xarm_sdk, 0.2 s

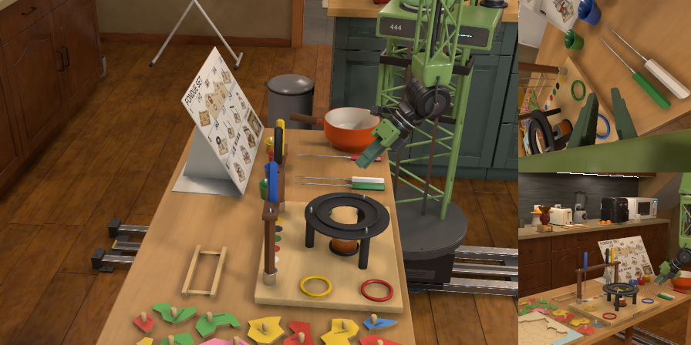R 758 -3 92, 32 -56 -77, -87 15 -47, 22. Base. Camera 2196 350 885, -80 -35 -49, -40 92 0
arm.set_servo_cartesian([758.1, -2.9, 91.9, -148.3, -25.8, -114.8])
arm.set_gripper_position(183)
base.move(0.0, 0.0, 0.0)

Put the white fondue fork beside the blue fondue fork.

arm.set_servo_cartesian([722.5, 8.4, 70.7, -163.4, -29.8, -94.6])
base.move(0.0, -0.1, 0.0)
